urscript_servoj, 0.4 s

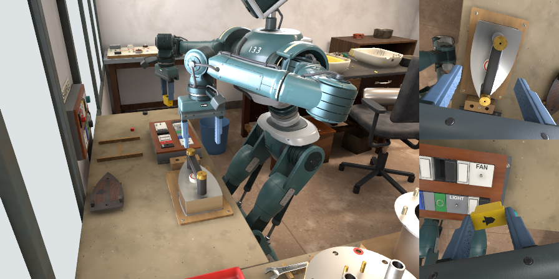R joints 82 53 -71 125 -87 103 58, 364 -196 162, 2 -1 -100, 24 -97 1, 44. L joints 100 66 -86 114 99 -100 -48, 399 297 194, 0 0 -100, 99 -11 0, 75. Torso joints 345. Base. Camera 649 979 560, -33 -83 -45, -93 37 0
servoj([1.4346, 0.9259, -1.2318, 2.1840, -1.5212, 1.8058, 1.0063]) # right
rq_move(154) # right
servoj([1.7496, 1.1580, -1.5087, 1.9940, 1.7273, -1.7489, -0.8320]) # left
rq_move(82) # left
set_torso([0.345])
set_base([0.000, 0.000, 0.0000])

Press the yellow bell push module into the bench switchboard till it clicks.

servoj([1.4852, 0.7458, -1.3234, 2.0621, -1.5531, 1.7625, 0.4791]) # right
rq_move(173) # right
servoj([1.7386, 1.1601, -1.5149, 1.9971, 1.7171, -1.7353, -0.8333]) # left
set_torso([0.352])
set_base([0.000, 0.000, -0.0002])
